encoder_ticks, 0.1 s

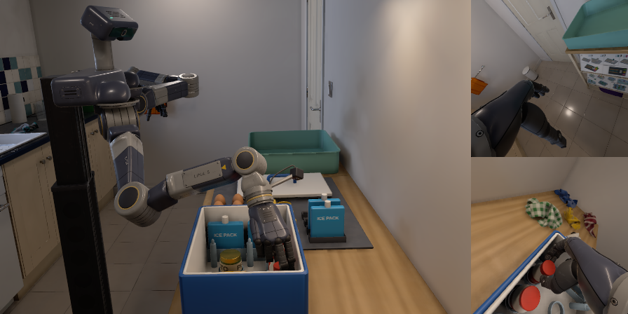R joints 74 59 -53 71 15 -86 63, 445 -657 138, 10 0 -99, 5 -100 1, 33, tips 15 22 124, 23 69 125, 6 71 125, -10 43 56, -22 42 51. L joints 42 98 80 99 -62 -101 -90, 162 627 273, 0 0 -100, -71 -71 0, 96, tips 15 12 123, 21 -106 124, 4 -106 125, -13 -107 122, -28 -104 102. Torso joints 640. Base. Camera 236 -1447 612, 14 95 -27, 99 -16 -4
2887,2717,1447,2851,2213,1064,2770,33,15,22,124,23,69,125,6,71,125,-10,43,56,-22,42,51,2521,3163,2957,3178,1340,894,1018,96,15,12,123,21,-106,124,4,-106,125,-13,-107,122,-28,-104,102,640,0,0,2048

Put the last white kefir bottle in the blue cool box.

2887,2717,1448,2851,2213,1064,2770,39,15,18,124,24,73,125,6,73,125,-10,42,59,-22,41,54,2521,3163,2957,3178,1340,894,1018,96,15,12,123,21,-106,124,4,-106,125,-13,-107,122,-28,-104,102,640,0,0,2048
